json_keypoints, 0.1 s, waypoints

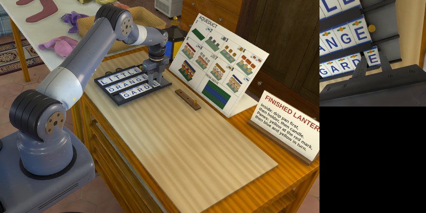R 665 174 33, -1 0 -100, 99 -11 -1, 34. Base. Camera -182 -664 878, 56 53 -64, 72 -69 6
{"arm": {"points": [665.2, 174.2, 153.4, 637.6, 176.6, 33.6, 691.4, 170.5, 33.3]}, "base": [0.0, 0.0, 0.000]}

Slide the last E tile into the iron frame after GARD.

{"arm": {"points": [645.7, 176.6, 151.4, 634.7, 177.2, 31.5, 654.6, 174.9, 31.3]}, "base": [0.0, -0.1, 0.000]}
